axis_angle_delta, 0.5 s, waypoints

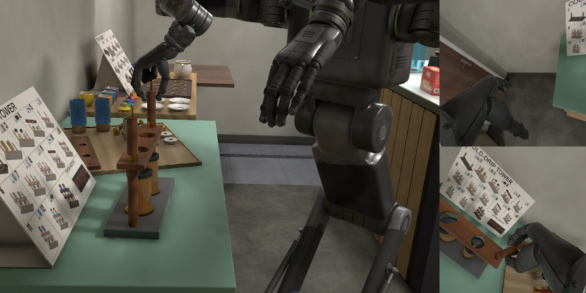R 376 -321 255, 0 0 -100, 76 -65 0, 20, tips 14 29 124, 24 65 125, 6 64 125, -10 43 56, -22 41 51. L 512 200 344, 0 0 -100, -100 0 0, 96, tips 15 12 123, 21 -106 124, 4 -106 125, -13 -107 122, -28 -104 102. Base. Camera 1139 632 528, -70 -65 -31, -69 72 4

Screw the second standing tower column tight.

right position: -0.1 0.0 0.1; rotation: 0.01 0.00 1.00 53.1; gripper: 2.6; thumb: 0.0 -0.2 -0.1; index: 0.0 0.3 0.0; middle: 0.1 0.4 0.1; ring: 0.0 -0.2 0.6; little: 0.0 -0.1 0.4
left position: 0.0 0.0 0.0; rotation: 0.84 0.54 0.07 0.3
base: 0.0 0.0 0.0
